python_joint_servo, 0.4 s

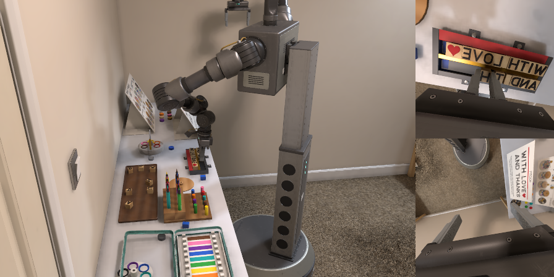R joints 168 45 -130 125 -84 52 -150, 343 -351 1389, 0 0 -100, 84 54 0, 110. L joints 62 22 -120 115 -69 -46 37, 309 194 813, 10 7 -99, 54 -84 0, 20. Torso joints 876. Base. Camera -449 1698 1706, 39 -82 -42, -90 -43 -1
right.servo_j([2.932, 0.785, -2.269, 2.174, -1.468, 0.916, -2.610])
right.gripper.move(0.110)
left.servo_j([1.090, 0.384, -2.093, 2.015, -1.198, -0.797, 0.650])
left.gripper.move(0.020)
torso.move(0.876)
base.move(0.000, 0.000, 0.000)

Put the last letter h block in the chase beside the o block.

right.servo_j([2.931, 0.784, -2.268, 2.174, -1.467, 0.916, -2.609])
left.servo_j([1.092, 0.389, -2.089, 2.018, -1.192, -0.792, 0.638])
left.gripper.move(0.035)
